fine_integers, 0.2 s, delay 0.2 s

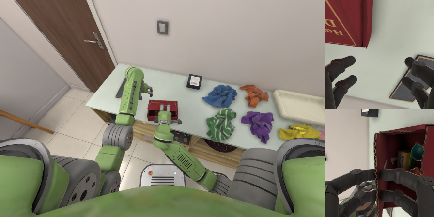R 462 -15 190, 89 -6 -46, -46 3 -89, 0, tips 19 -9 130, 18 6 130, -18 6 130, -18 -9 130. L 621 139 145, 32 -2 -95, -4 100 -4, 80, tips 19 48 146, 18 -48 147, -18 -48 147, -18 48 146. Base. Head 0 57. Camera 102 1 760, 54 0 -84, 0 -100 0
46175,-1505,19049,-15112,16090,-9779,0,1889,-919,12976,1842,566,12956,-1842,584,13008,-1842,-890,12990,62058,13894,14546,-703,28191,-469,7990,1871,4805,14638,1842,-4784,14689,-1842,-4778,14685,-1842,4771,14636,0,0,0,13,10008

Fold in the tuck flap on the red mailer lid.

46236,-1521,19005,-15080,16067,-9782,0,1878,-249,12555,1842,-381,12411,-1842,-570,12263,-1842,194,12355,65406,4907,12073,883,30840,-1777,7996,1869,4909,14627,1842,-4750,14678,-1842,-4816,14684,-1842,4805,14636,2,-17,0,-4,10012
